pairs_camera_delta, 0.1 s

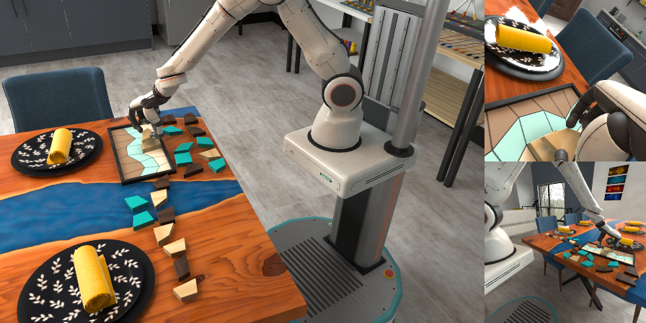R -343 -95 1442, -2 82 57, -81 -35 47, 25, tips 24 35 155, 24 98 156, 9 64 89, -14 61 79, -31 59 72. Base. Camera 798, 0 -82 -57

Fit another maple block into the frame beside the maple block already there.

position x=-1 y=-13 z=+24 rotation rx=-0.8 ry=+15.1 rz=+9.0 grip=-15 thumb thumb_x=+1 thumb_y=+9 thumb_z=-3 index index_x=+2 index_y=-9 index_z=-3 middle middle_x=+0 middle_y=+0 middle_z=+0 ring ring_x=+0 ring_y=+0 ring_z=+0 little little_x=+1 little_y=-1 little_z=+0 | base forward=+0 left=+0 turn_left=+0.0
